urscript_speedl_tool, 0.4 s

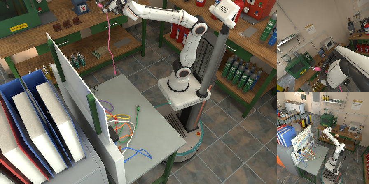R -215 745 1316, -87 44 22, 24 0 97, 0, tips 23 56 156, 26 75 158, 9 64 89, -14 61 79, -31 59 72. Base. Camera 1409, 1 77 64, 100 -1 0

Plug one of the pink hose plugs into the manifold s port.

speedl(in_tool([0.000, -0.008, -0.006, 0.00, 0.00, 0.00]), a=5)
rq_move(255)
set_thumb([0.000, 0.000, 0.000])
set_index([0.000, 0.000, 0.000])
set_middle([0.000, 0.000, 0.000])
set_ring([0.000, 0.000, 0.000])
set_little([0.000, 0.000, 0.000])
set_base([0.000, 0.000, 0.000])
